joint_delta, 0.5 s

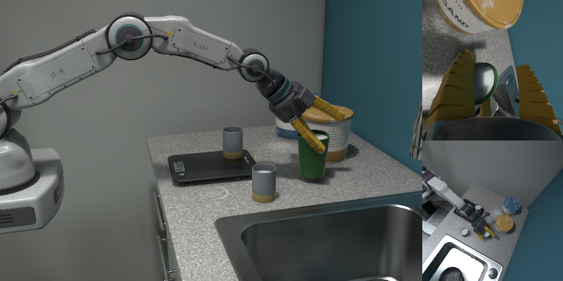R joints 6 59 55 21 90, 791 -73 111, 70 -7 -71, 71 -7 70, 82. Torso joints 528. Camera 330 -1017 477, 19 92 -34, 98 -21 -3

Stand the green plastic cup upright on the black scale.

R500483481536500485
